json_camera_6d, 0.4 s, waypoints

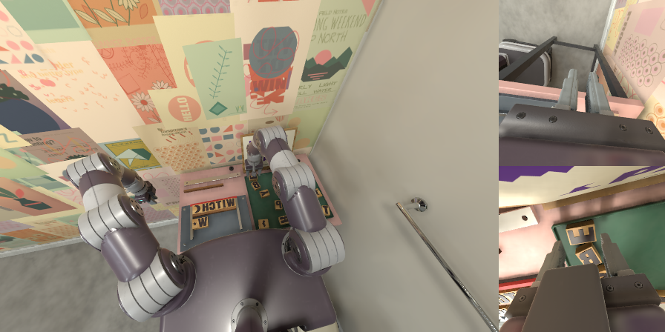R 24 47 993, 0 58 81, 99 -14 10, 58. L -503 181 874, 0 58 82, -20 -80 57, 17. Base. Head -12 54. Camera 901, 0 -58 -81
{"right": {"position": [0.024, 0.047, 0.993], "rotation": [-0.170, -0.803, 0.572, 0.985, -0.140, 0.097], "gripper": 0.058}, "left": {"position": [-0.503, 0.181, 0.874], "rotation": [-0.980, 0.162, -0.113, -0.198, -0.799, 0.567], "gripper": 0.017}, "base": [0.000, 0.000, 0.000], "head": [-0.202, 0.950]}

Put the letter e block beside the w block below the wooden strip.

{"right": {"position": [0.026, 0.070, 1.026], "rotation": [-0.170, -0.803, 0.571, 0.985, -0.140, 0.097], "gripper": 0.058}, "left": {"position": [-0.503, 0.180, 0.874], "rotation": [-0.980, 0.162, -0.114, -0.198, -0.799, 0.567], "gripper": 0.017}, "base": [0.000, 0.000, 0.000], "head": [-0.202, 0.950]}
